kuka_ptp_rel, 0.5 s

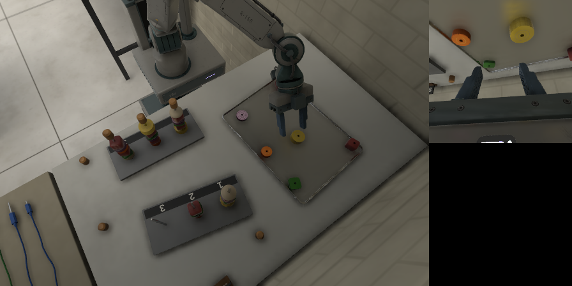R joints 11 22 40 98 -53 42 65, 650 140 101, 60 -10 -80, 16 99 -1, 57. Torso joints 352. Base. Camera 804 -213 712, -35 20 -92, 51 86 -1

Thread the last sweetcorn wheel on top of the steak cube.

PTP_REL {A1 -5.86, A2 1.88, A3 -1.16, A4 -1.31, A5 -2.69, A6 2.40, A7 5.34}
